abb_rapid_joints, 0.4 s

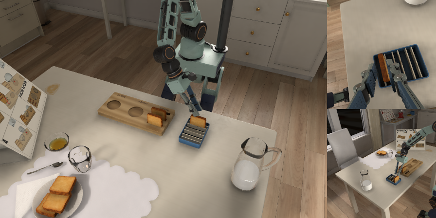R joints 17 23 24 114 33 46 72, 463 177 874, 0 54 -84, 100 -1 0, 24. Torso joints 237. Base. Camera 1265 389 1646, -66 -30 -68, -41 91 -1
MoveAbsJ [16.9,23.0,24.1,114.1,32.9,46.4,72.3], vmax, fine, tool0;
g_MoveTo 23.8;
Set_torso [237.2];
Set_base [0.0,0.0,0.0];

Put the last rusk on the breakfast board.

MoveAbsJ [17.1,24.0,24.2,114.3,33.2,45.4,71.3], vmax, fine, tool0;
Set_base [0.1,0.2,0.0];
